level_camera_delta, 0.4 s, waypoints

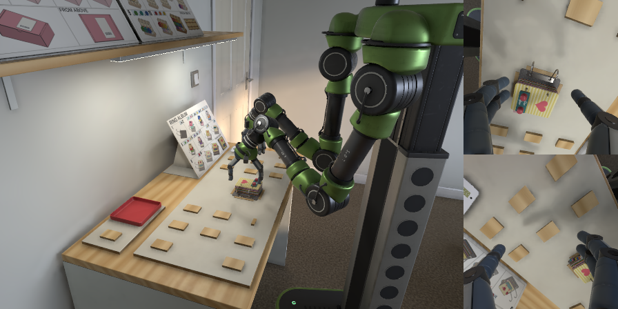R 103 561 1374, 0 100 0, 60 0 -80, 114, tips 0 -66 145, 12 65 147, -12 65 147. L 62 591 1114, 0 100 0, -99 0 14, 98, tips 0 58 146, 12 -57 147, -12 -57 147. Base. Camera 1515, 1 40 92, 100 -1 0

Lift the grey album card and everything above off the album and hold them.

R500500500500500500501t500500500i500500500m500500500 L519510555500523500516t500508500i500492499m500492499 B500500500
